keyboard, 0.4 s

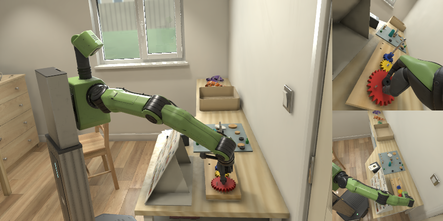R 197 670 1026, 0 100 0, 27 0 96, 11, tips 12 29 125, 16 65 125, 6 45 70, -10 42 61. Base. Camera 737, -2 32 95, 100 6 0

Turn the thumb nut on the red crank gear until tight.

> z7 thumb -5 -22 5 index -1 21 4
